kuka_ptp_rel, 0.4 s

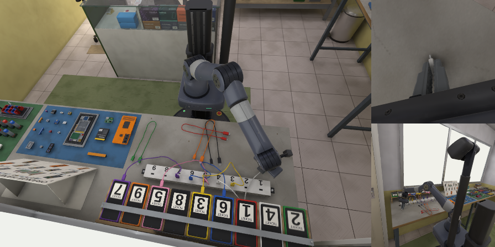R joints -32 62 45 20 78 -108, 534 382 14, -25 24 -94, 71 71 -1, 7. Torso joints 463. Base. Camera 891 130 908, -52 -14 -84, -14 99 -8

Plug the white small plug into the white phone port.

PTP_REL {A1 -0.02, A2 -3.19, A3 4.29, A4 1.07, A5 -1.85, A6 -1.80}
GRIP(0.0)
